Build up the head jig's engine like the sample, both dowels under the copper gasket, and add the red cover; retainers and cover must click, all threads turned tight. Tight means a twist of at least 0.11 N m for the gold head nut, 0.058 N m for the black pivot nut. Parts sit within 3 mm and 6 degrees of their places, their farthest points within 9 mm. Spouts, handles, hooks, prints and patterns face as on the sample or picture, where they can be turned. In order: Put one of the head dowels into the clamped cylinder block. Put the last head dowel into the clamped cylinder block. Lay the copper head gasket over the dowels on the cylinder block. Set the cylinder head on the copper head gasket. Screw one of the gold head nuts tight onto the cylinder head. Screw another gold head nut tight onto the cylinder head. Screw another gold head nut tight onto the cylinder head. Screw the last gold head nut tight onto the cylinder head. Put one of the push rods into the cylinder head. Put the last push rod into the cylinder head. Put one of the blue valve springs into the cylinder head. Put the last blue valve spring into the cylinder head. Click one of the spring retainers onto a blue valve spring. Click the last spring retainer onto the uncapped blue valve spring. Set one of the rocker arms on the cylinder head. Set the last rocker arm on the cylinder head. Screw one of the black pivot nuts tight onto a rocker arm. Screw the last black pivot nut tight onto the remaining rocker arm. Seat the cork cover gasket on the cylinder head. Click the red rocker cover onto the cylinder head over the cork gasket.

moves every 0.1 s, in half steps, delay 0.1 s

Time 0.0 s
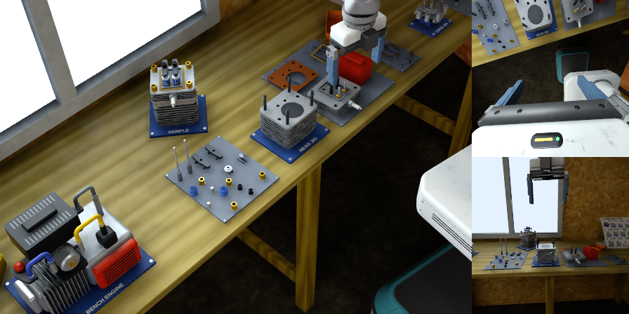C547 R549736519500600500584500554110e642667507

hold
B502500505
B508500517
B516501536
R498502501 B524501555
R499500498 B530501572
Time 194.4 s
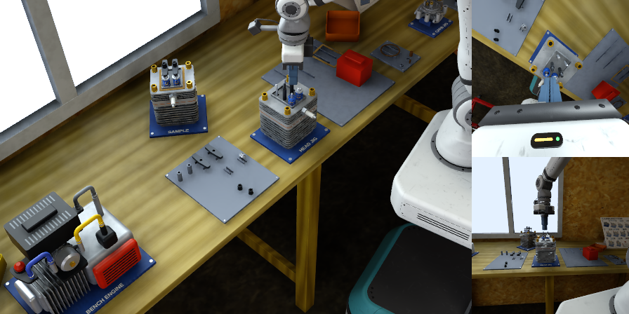C547 R515765544500600500524500597000e600670528

R425532459500602500500
R430548462499604502500
R439562467499606502500
R445570469500606500500
R448574472500606500500
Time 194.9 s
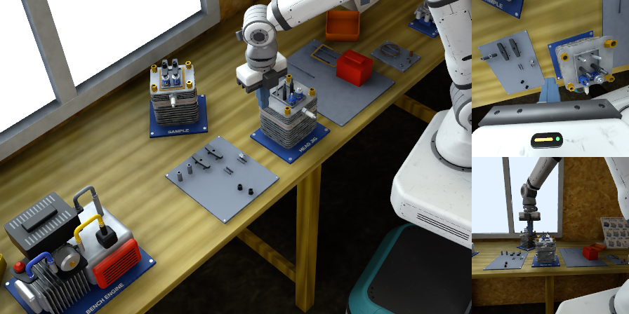C547 R497779534501600500593499536000e580677527

R448574472499604502500
R450574473499604502500
R450574473499604502500
R455574474499598502500
R464570481500584500500
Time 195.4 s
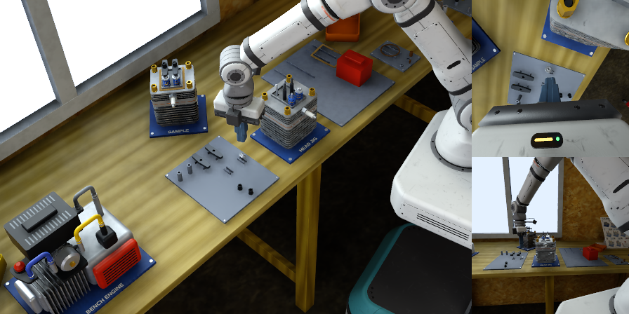C547 R484799527501600500584499445000e562688525

R480554490500552500500
R493536496501522502500
R501516498
hold
hold
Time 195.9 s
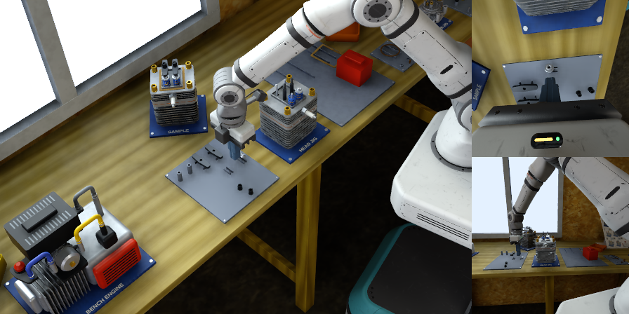C547 R481808526500600500568500427000e557693524

hold
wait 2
R500508500
R500518500
R501520502
R505516506
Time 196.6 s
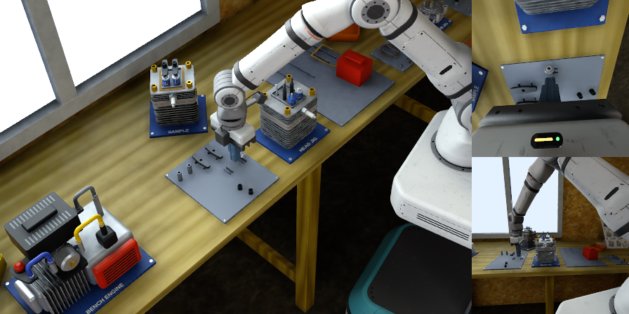C547 R481810526500600500568500427000e556694525

R507508506
R508502507
R508500507
R508498507
R503496503
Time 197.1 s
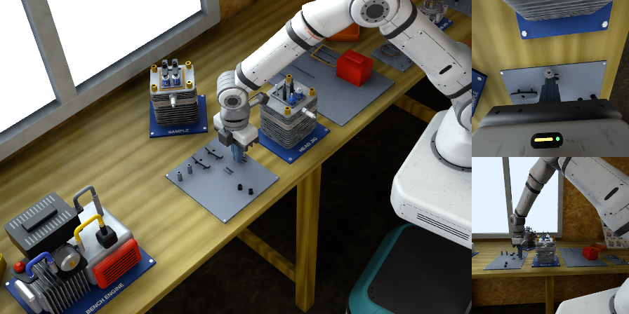C547 R484811528500600500568500427000e556693525

R500494500
R499494498
hold
hold
hold
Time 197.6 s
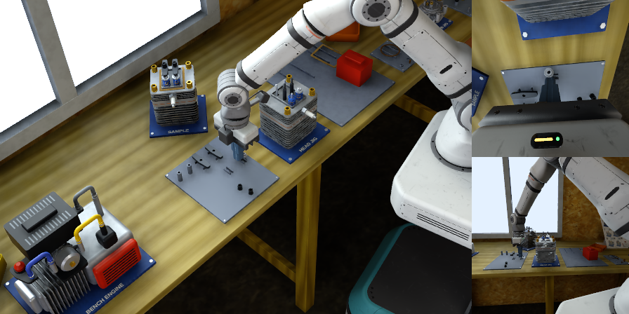C547 R483810527500600500568500427000e557693525

R502486501500500500516
R503470503
R515446513500502500500
R523438521
R522480519
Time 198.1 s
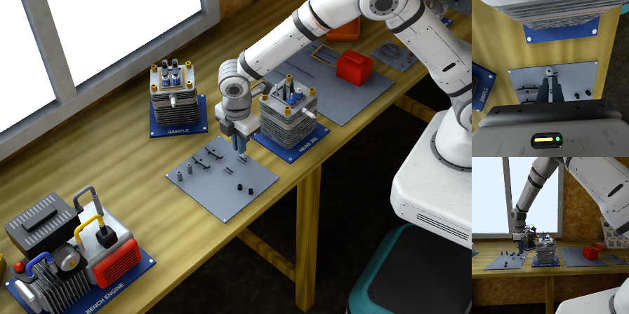C547 R486801530500600500568500426016e563688526

R511532512
R501552504
R500538500
R502518499
hold
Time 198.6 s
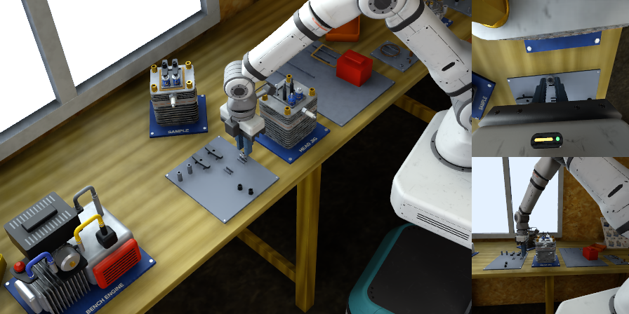C547 R488809531500600500567500426016e560690527

hold
hold
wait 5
R493500494500500500484
R485500487
R477504481
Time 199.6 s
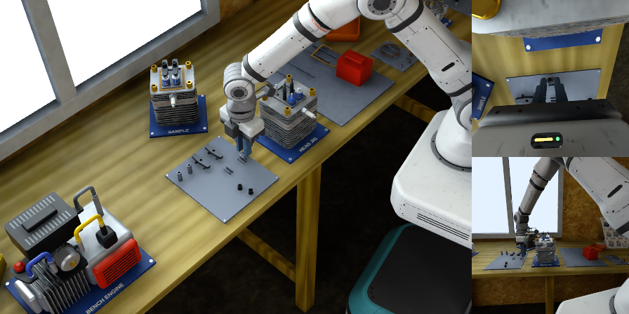C547 R486809530500600500568500426006e559691526

R475508478
R484512485
R497514497
R505508506
R507502506
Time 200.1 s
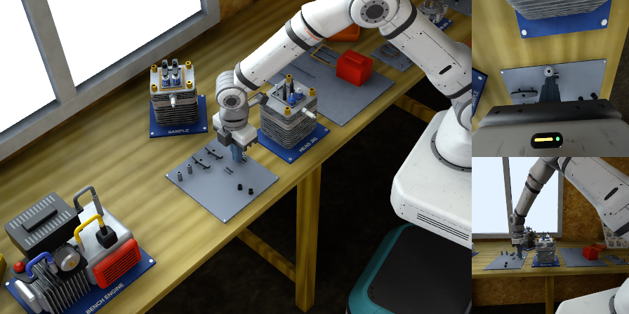C547 R483812527500600500567500426000e556694525

R507500504
R507500504
hold
R499498502500500500519
R500494500
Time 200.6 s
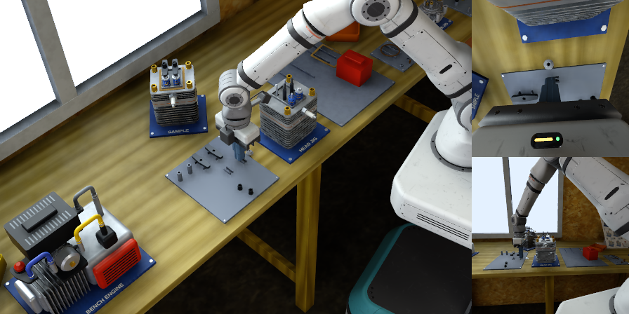C547 R484811528500600500568500426000e557693526

R502488501
R508486507
R514488515
R514492515
R511498512
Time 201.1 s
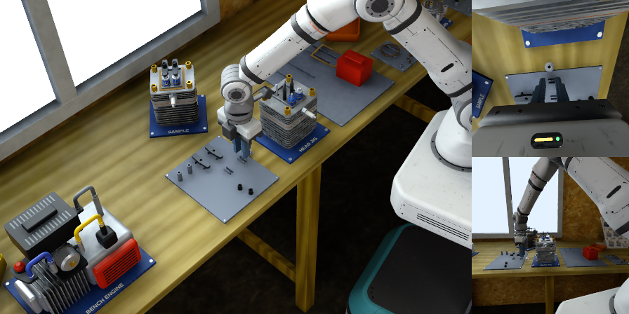C547 R486809531500600500567500426019e559691527

R507500506
hold
hold
hold
R508502507500500500508
R517506513
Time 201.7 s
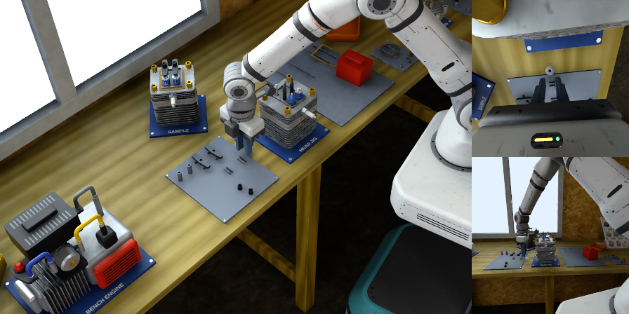C547 R487809531500600500568500426019e560690527

R520514516500498500500
R516522515
R508522509500498500500
R503518503
R500510500
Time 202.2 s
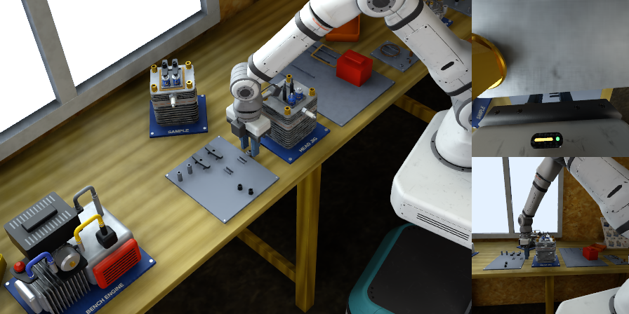C547 R491813535500600500569500427027e560691529

hold
hold
R501498498500500500490
hold
R500500500
hold
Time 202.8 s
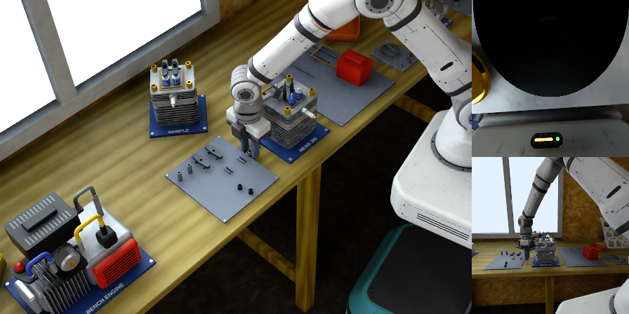C547 R491814535500600500569500427020e559691529

hold
R503500503
R505500506
hold
R502500501500500500509
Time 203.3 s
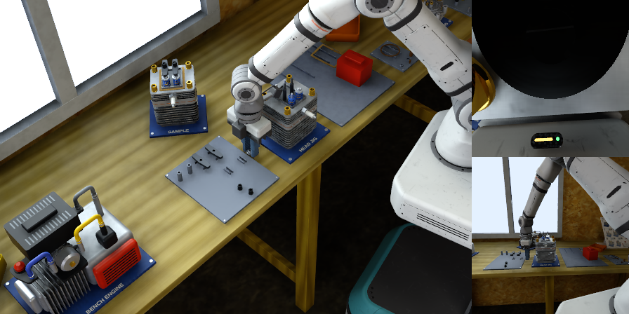C547 R492814535500600500569500427018e560691529

hold
hold
hold
hold
hold
R499496498
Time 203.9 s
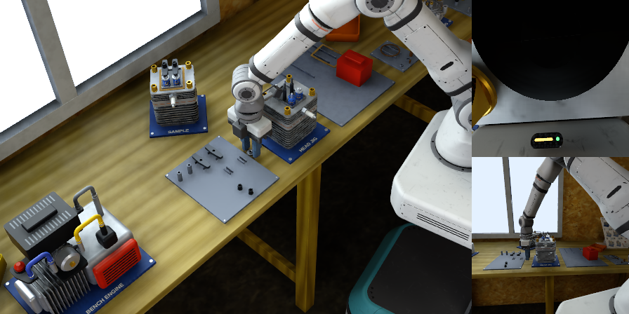C547 R492814535500600500569500427027e560691529

R495496496500500500489
hold
hold
hold
hold
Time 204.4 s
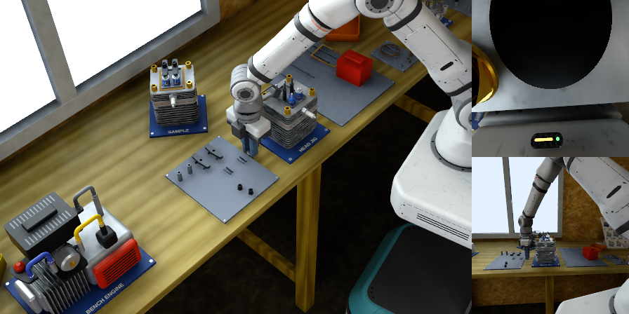C547 R491814535500600500569500427016e560691529

hold
R500500500500500500484
hold
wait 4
R500488500
R500470500
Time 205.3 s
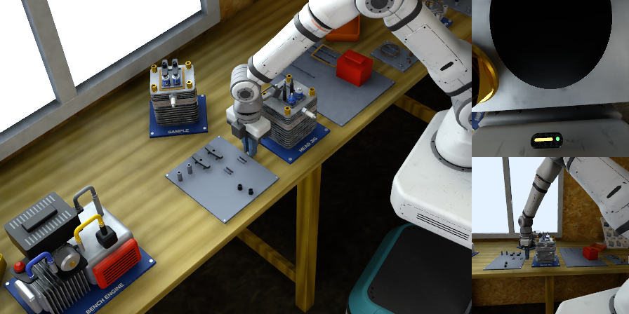C547 R491814535500600500569500427010e560691529

R500440500
R502416501500498500500
R508400500500488500500
R515394505501476498500
R531396509501464498500
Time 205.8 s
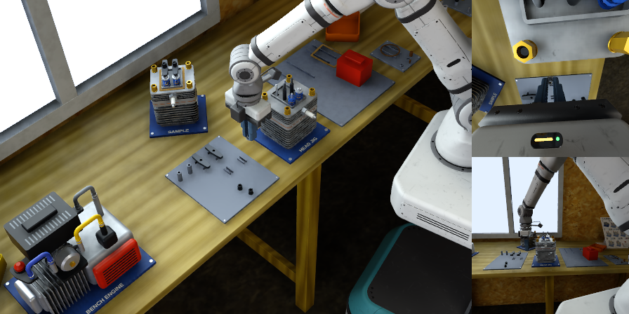C547 R492794535500600500573500432010e572682528

R547404516498458499500
R561410520498454499500
R567412522500454500500
R570418523501454498500
R572430524501456498500
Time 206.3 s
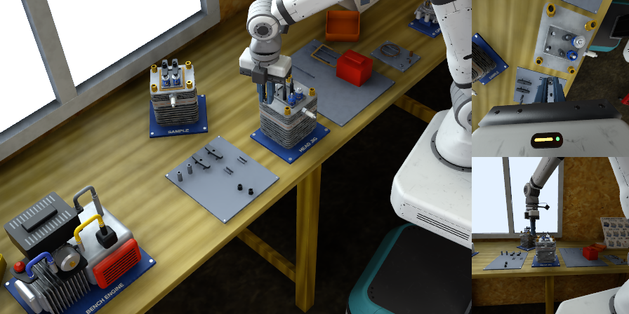C547 R506768540500600500594500466010e594672528

R560480522501462498500
R544530515501470498500
R521548508500482500500
R508536502
R502518501
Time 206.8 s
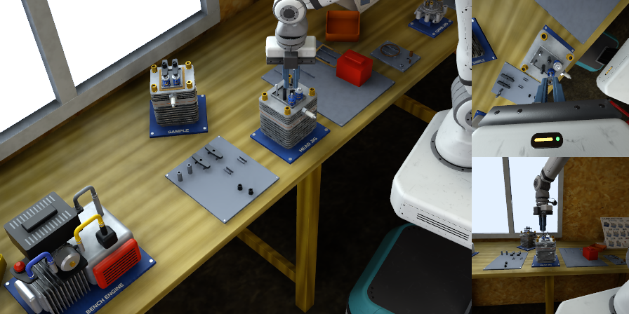C547 R518769544500600499600500492010e601670528

R500506500
hold
hold
R500506500
R498512499
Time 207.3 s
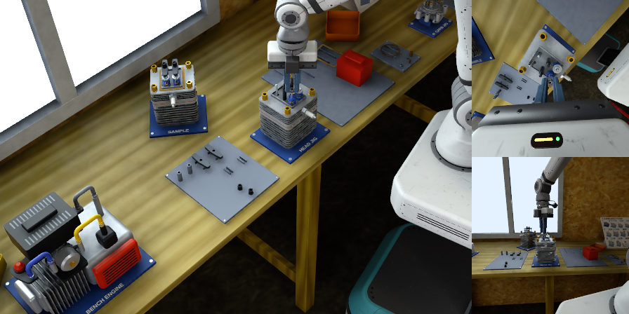C547 R518771544500600500600500492010e601670528

R500514500
R500514500
R500516500
R500516500
R500514500
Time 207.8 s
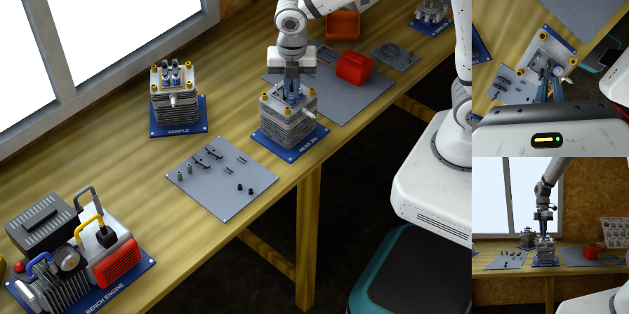C547 R518774544500600500600500492010e599671529

R500520500
R500524500501500498500
R500528500
hold
hold
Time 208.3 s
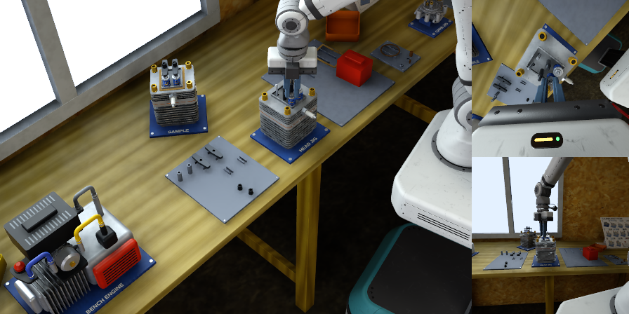C547 R518774544500600500600500492010e598671529

R500520500
R500512500
R500504500
R500498500
R500496500
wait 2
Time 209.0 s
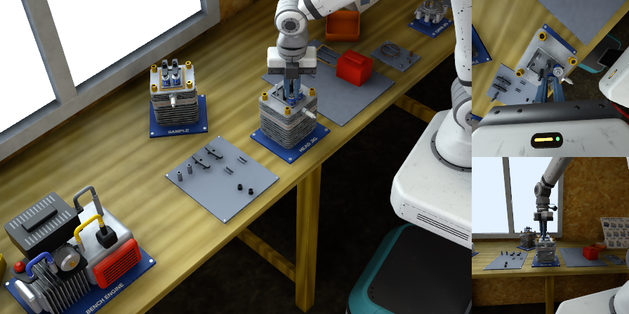C547 R518774544500600500600500492010e599671529

R500496500500500500510
R500496500500500500505
hold
hold
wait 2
R500490500
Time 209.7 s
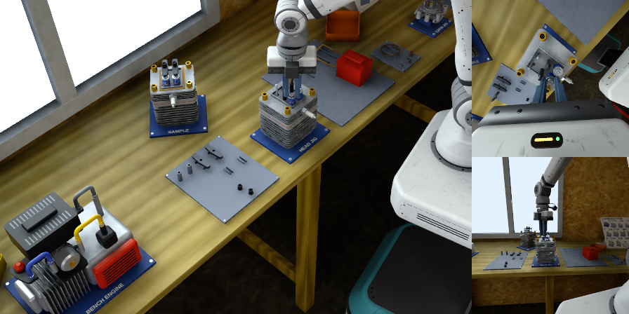C547 R518774544500600500600500492015e599671529

R496476499500500500540
R485458495500502500540
R465450492500508500540
R435468487500518500540
R411496482500528500540
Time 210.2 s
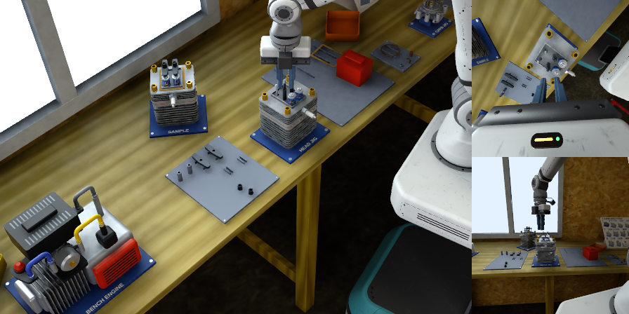C547 R510765542500600500599500485015e596671528

R403524482500532500540
R407540483500532500540
R417556484500534500540
R425570486499534502540
R431578486499532502500
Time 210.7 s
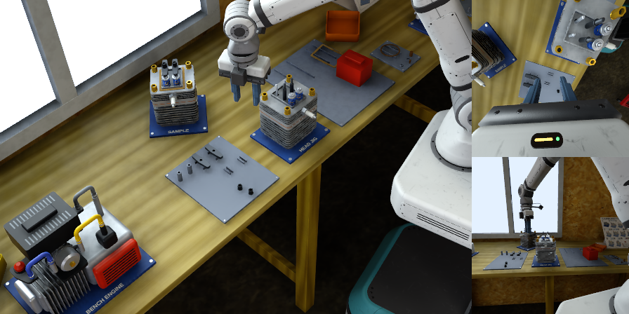C547 R487777538501600500590499456047e572682529

R435580487499532502500
R435582487499534502500
R439582488500532500500
R448578491500528500500
R462572493499524502500
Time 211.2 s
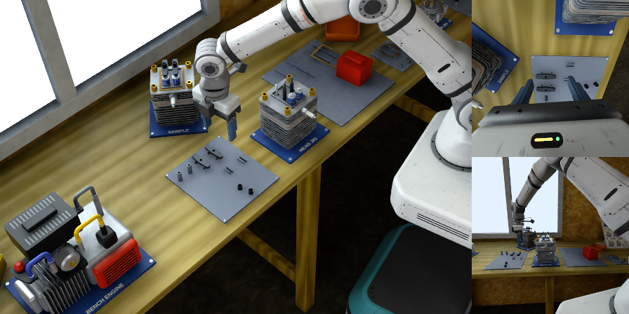C547 R470798534501600500573499432069e553697529

R480554496501514502500
R494532498
R500514500
hold
R500500500
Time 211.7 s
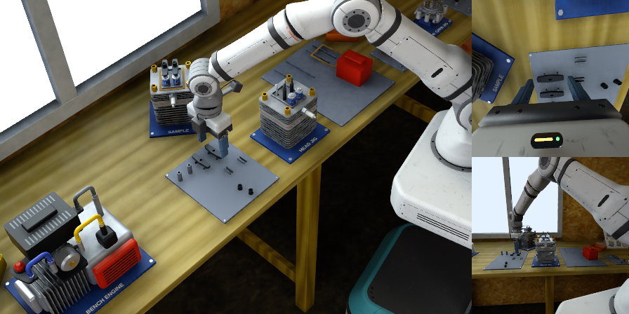C547 R468807534500600500569500428069e549701528

hold
R500500500
R500508500
R500516500
R500520500
R500518500
hold
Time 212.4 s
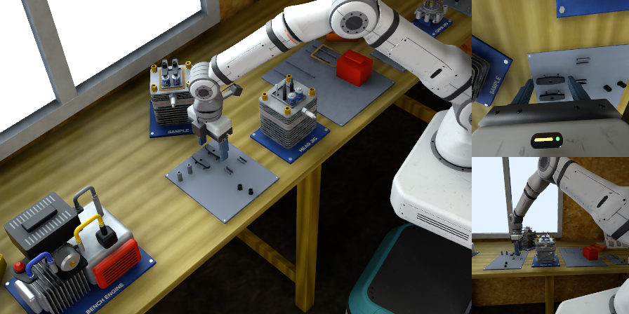C547 R468811534500600500569500428069e547703529

R500504500
R500500500500500500486
hold
hold
hold
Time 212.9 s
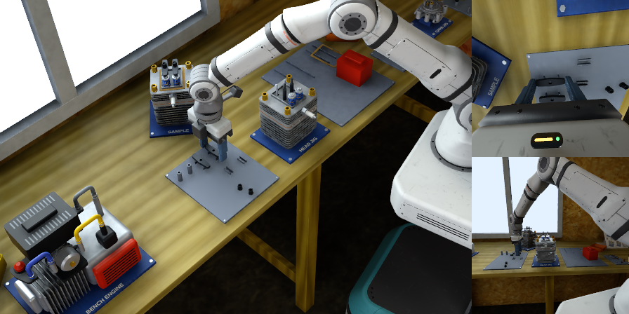C547 R468811534500600500569500428059e547703529

hold
R500500500500500500494
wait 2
R502486501
R504472501
R515448505
R528430510
R543414517
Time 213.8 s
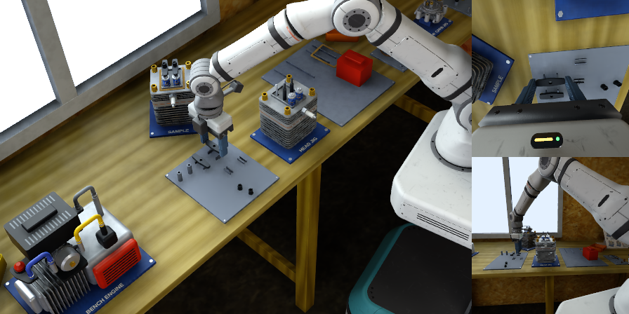C547 R469803535500600500569500428059e553697529

R554412520
R559412520
R559412520
R562414523
R568418524
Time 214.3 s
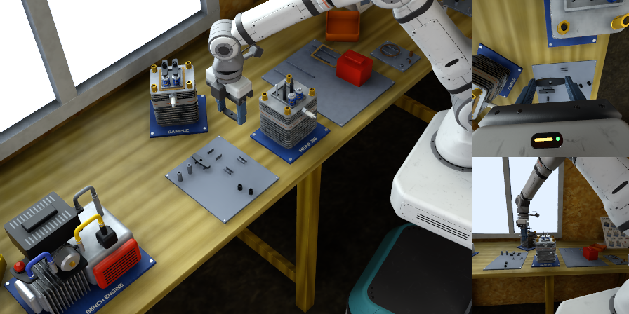C547 R484780540500600500569500428059e572682530

R574426526
R579436530
R586452532
R592468534
R588490533
